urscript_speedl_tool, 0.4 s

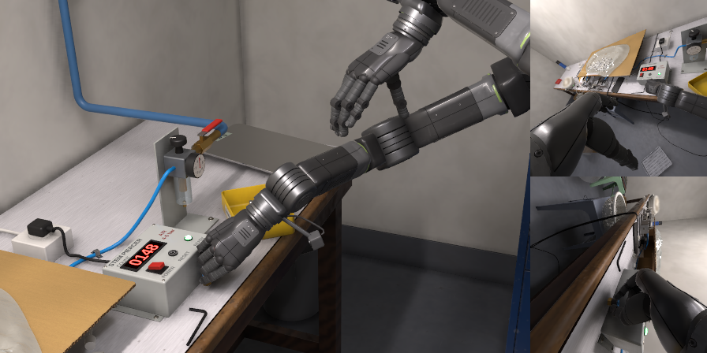R -135 761 1158, -63 72 29, -41 0 -91, 1, tips 15 36 124, 16 60 125, 7 44 69, -10 40 61, -21 40 55. L 147 441 1098, 0 100 0, 94 0 35, 96, tips 15 12 123, 21 -106 124, 4 -106 125, -13 -107 122, -28 -104 102. Camera 1522, -2 44 90, 100 4 0

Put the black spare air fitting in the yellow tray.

speedl(in_tool([-0.029, -0.032, -0.074, 0.00, 0.00, 0.00]), a=5) # right
rq_move(255) # right
set_thumb([0.000, 0.000, 0.000]) # right
set_index([0.000, 0.000, 0.000]) # right
set_middle([0.000, 0.001, -0.010]) # right
set_ring([0.000, 0.003, -0.006]) # right
set_little([-0.002, 0.002, -0.006]) # right
speedl(in_tool([0.000, 0.000, 0.000, 0.00, 0.00, 0.00]), a=5) # left
rq_move(0) # left
set_thumb([0.000, 0.000, 0.000]) # left
set_index([0.000, 0.000, 0.000]) # left
set_middle([0.000, 0.000, 0.000]) # left
set_ring([0.000, 0.000, 0.000]) # left
set_little([0.000, 0.000, 0.000]) # left
